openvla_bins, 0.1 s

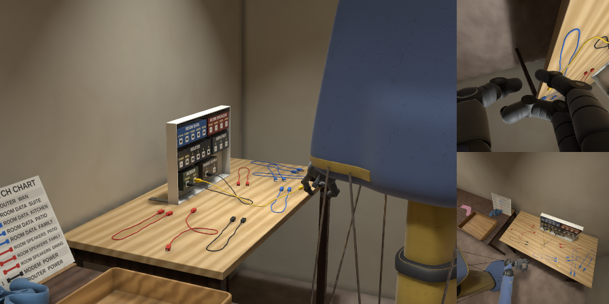R 335 148 2157, -5 58 81, -84 -47 28, 0, tips 0 -29 165, 15 13 178, -15 -25 119. Base. Camera 1573, 0 -97 -23

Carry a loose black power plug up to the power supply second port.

106 130 124 127 130 130 1 128 128 128 128 128 128 128 128 128 128 128 128
